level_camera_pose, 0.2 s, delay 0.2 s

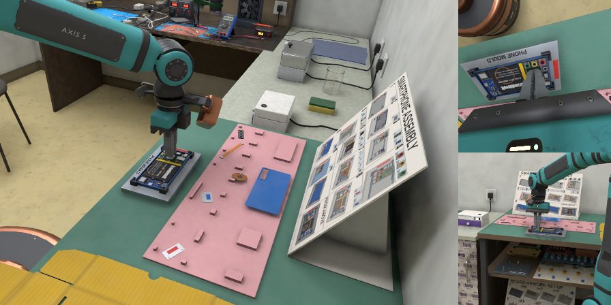R -103 483 719, 0 100 0, 30 0 95, 5. Camera 523, 5 55 83, 100 -9 0
R474621430500600500530500595005

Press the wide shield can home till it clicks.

R474624430500600500530500596000
